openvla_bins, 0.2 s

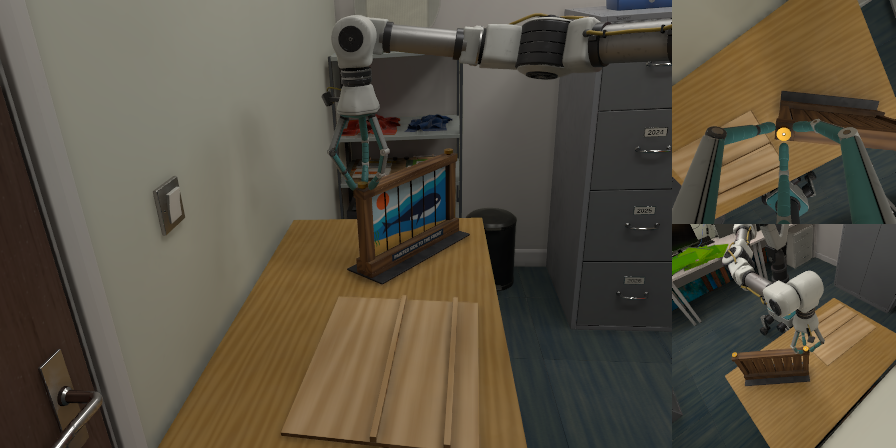R 57 -87 1165, 8 92 38, 94 -19 27, 31, tips 0 -22 199, 19 11 199, -19 11 199. Base. Camera 595, -8 -92 -38

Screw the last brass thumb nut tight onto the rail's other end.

128 129 128 128 127 127 44 128 128 128 128 128 128 128 128 128 128 128 128
